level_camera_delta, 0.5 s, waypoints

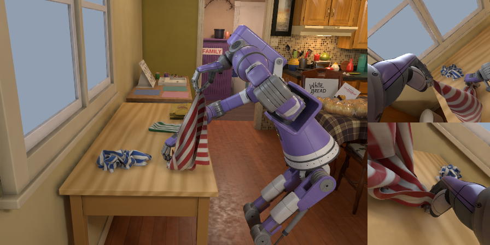R -38 637 1405, -4 100 -3, -88 -5 -48, 15, tips 16 37 121, 21 63 124, 4 71 124, -13 68 122. L 75 247 1241, -26 97 4, 95 26 -15, 0, tips 16 -45 121, 21 -57 124, 4 -54 124, -13 -53 121. Base. Camera 1450, 1 30 95, 100 -2 0

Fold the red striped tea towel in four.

R500503500500500500505t499493503i500501501m500494501r500496500 L500500500500500500501t501493497i499506498m500500500r500500500 B500500500
